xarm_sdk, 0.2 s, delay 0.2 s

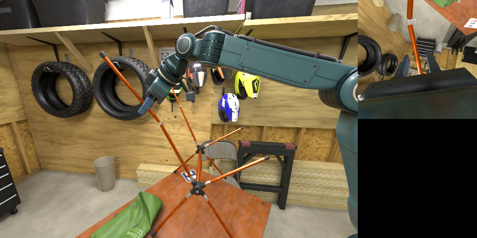R 513 271 570, 66 28 -70, -68 62 -39, 42. Camera 95 444 643, 78 -58 -25, -59 -80 0
arm.set_servo_cartesian([513.4, 271.1, 570.4, -150.6, 36.6, -113.7])
arm.set_gripper_position(324)

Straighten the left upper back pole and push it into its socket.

arm.set_servo_cartesian([522.3, 274.7, 559.7, -150.4, 37.0, -113.6])
arm.set_gripper_position(0)
